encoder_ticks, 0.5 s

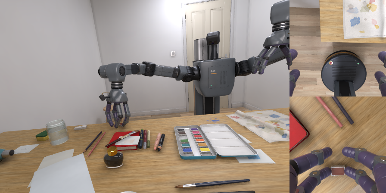R joints -40 110 32 53 -74 82 -76, 613 -732 26, 13 -11 -99, -63 -77 0, 18, tips 22 -19 175, 22 18 175, -22 22 176, -22 -23 176. L joints 120 40 -91 90 -66 108 -36, 527 91 207, 0 0 -100, 0 -100 0, 151, tips 22 88 176, 22 -88 176, -22 -88 176, -22 88 176. Torso joints 314. Camera 1244 -528 298, -97 -7 -22, -5 99 -11
1592,3300,2409,2651,1202,2978,1188,18,22,-19,175,22,18,175,-22,22,176,-22,-23,176,3413,2503,1015,3072,1294,3278,1634,151,22,88,176,22,-88,176,-22,-88,176,-22,88,176,314

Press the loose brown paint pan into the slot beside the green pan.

1609,3313,2408,2637,1205,3001,1182,18,22,-19,175,22,19,175,-22,18,175,-22,-18,175,3413,2503,1015,3071,1294,3278,1634,151,22,88,176,22,-88,176,-22,-88,176,-22,88,176,314
